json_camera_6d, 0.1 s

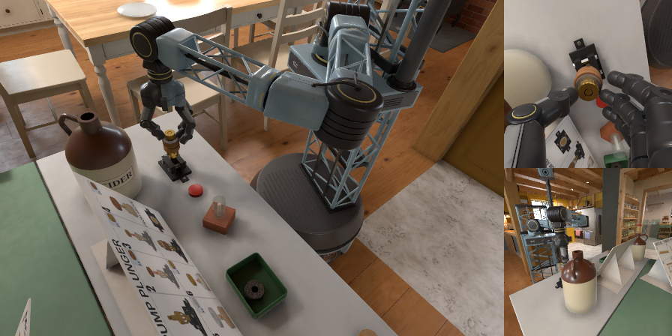R -242 -105 923, -6 70 71, 97 -13 22, 30, tips 0 -26 176, 30 35 178, 0 27 180, -30 35 178. Camera 767, 7 -69 -72
{"arm": {"position": [-0.242, -0.105, 0.923], "rotation": [-0.247, -0.704, 0.666, 0.967, -0.133, 0.218], "gripper": 0.030, "thumb": [0.000, -0.026, 0.176], "index": [0.030, 0.035, 0.178], "middle": [0.000, 0.027, 0.180], "ring": [-0.030, 0.035, 0.178]}}

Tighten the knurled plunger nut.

{"arm": {"position": [-0.242, -0.105, 0.923], "rotation": [-0.246, -0.705, 0.665, 0.967, -0.132, 0.218], "gripper": 0.048, "thumb": [0.000, -0.038, 0.176], "index": [0.030, 0.040, 0.178], "middle": [0.000, 0.034, 0.179], "ring": [-0.030, 0.040, 0.178]}}
